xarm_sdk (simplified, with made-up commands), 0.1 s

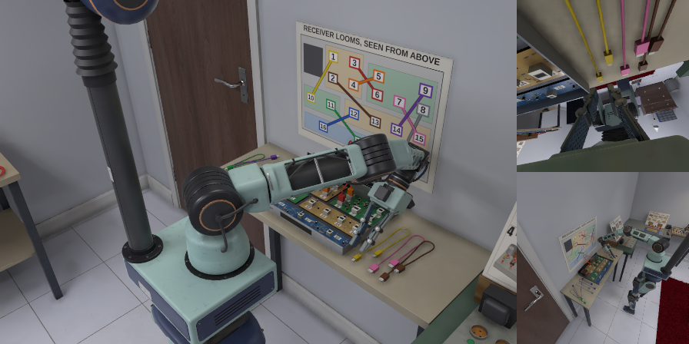R 471 -37 56, -71 4 -70, -5 -100 0, 24. Base. Camera -389 -675 991, 52 65 -55, 75 -66 -6
arm.set_servo_cartesian([471.4, -37.2, 56.0, 180.0, 45.7, -3.1])
arm.set_gripper_position(147)
base.move(0.0, 0.0, 0.0)

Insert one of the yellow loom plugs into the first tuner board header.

arm.set_servo_cartesian([471.4, -37.1, 41.0, 180.0, 45.2, -3.7])
base.move(0.1, 0.2, 0.0)
